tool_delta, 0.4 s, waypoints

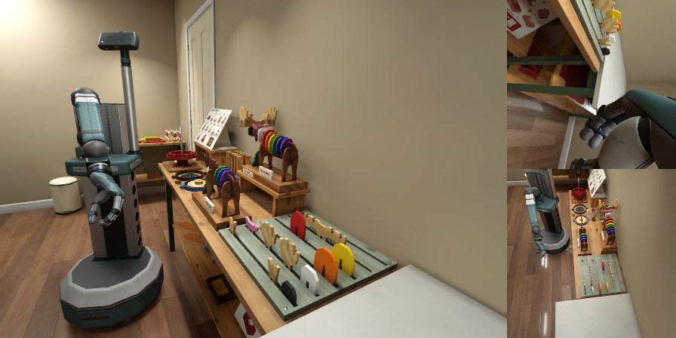R -424 329 620, -16 73 -66, 97 0 -23, 24, tips 15 27 124, 24 66 125, 7 66 125. Base. Camera 1254, 1 26 97, 100 -3 0

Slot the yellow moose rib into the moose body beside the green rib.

R500500500500500500501t500500500i500500500m500500500 B588505576
